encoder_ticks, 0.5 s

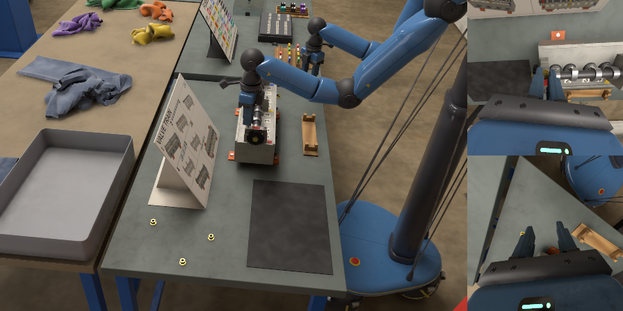R joints 0 3 105 0 -108 -55, 449 -214 128, 0 0 -100, -82 58 0, 44. L joints 10 27 84 0 -112 169, 581 303 202, 0 0 -100, -2 -100 0, 12. Torso joints 806. Base. Camera 291 1520 1057, 21 -75 -63, -96 -29 4
2047,2084,3244,2050,815,1426,44,2161,2361,3007,2051,777,3969,12,806,0,0,2048

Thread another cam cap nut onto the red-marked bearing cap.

2047,2084,3244,2050,815,1427,44,2162,2354,2999,2051,790,3831,7,806,0,0,2048
